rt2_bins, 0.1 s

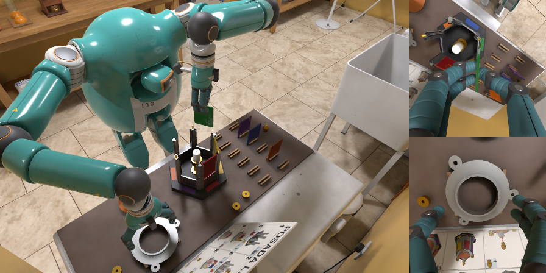R 536 -286 87, -1 1 -100, 0 100 1, 104, tips 0 -61 145, 12 60 147, -12 60 147. L 397 15 267, 1 0 -100, -49 87 0, 0, tips 0 8 145, 12 -7 146, -12 -7 146. Base. Camera 847 -362 777, -51 44 -74, 65 76 0

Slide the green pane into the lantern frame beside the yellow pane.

0 128 128 128 128 128 128 44 128 128 128 128 128 128 128 128 128 128 128 128 128 128 128 254 128 128 128 128 128 128 128 128 128 128 128 128
